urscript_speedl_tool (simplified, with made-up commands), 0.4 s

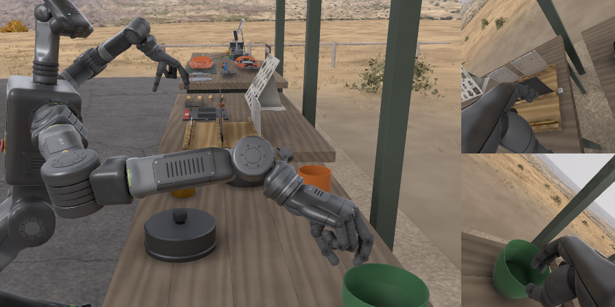R 187 387 653, 28 95 -13, 87 -31 -39, 24, tips 15 27 125, 24 66 126, 6 66 125, -10 40 66, -21 39 59. L -214 257 1592, 0 100 0, -90 0 -43, 96, tips 15 12 123, 23 -106 124, 6 -106 125, -10 -40 66, -21 -39 60. Camera 511, 0 30 95, 100 1 0

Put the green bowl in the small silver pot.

right: speedl(in_tool([0.004, -0.010, 0.024, 0.00, 0.00, 0.00]), a=5)
right: rq_move(220)
right: set_thumb([0.000, 0.014, 0.001])
right: set_index([0.001, -0.014, 0.002])
right: set_middle([0.000, -0.012, 0.000])
right: set_ring([0.000, 0.000, 0.000])
right: set_little([0.000, 0.000, 0.000])
left: speedl(in_tool([0.000, 0.002, 0.001, 0.00, 0.00, 0.00]), a=5)
left: rq_move(0)
left: set_thumb([0.000, 0.000, 0.000])
left: set_index([0.000, 0.000, 0.000])
left: set_middle([0.000, 0.000, 0.000])
left: set_ring([0.000, 0.000, 0.000])
left: set_little([0.000, 0.000, 0.000])
